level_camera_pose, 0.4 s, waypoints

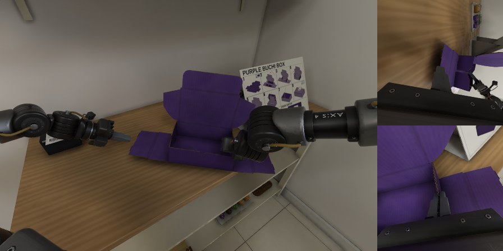R 167 456 462, 2 72 70, 99 9 -12, 2. L -244 442 496, 72 60 36, 66 -74 -9, 0. Base. Head 23 37. Camera 500, 0 61 80, 100 0 0
R542614366502572570599509488002 L439610374572560536566426491000 B500500500 E500500

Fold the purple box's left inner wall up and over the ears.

R542614366501571570599510488000 L446619382571559537566426492000
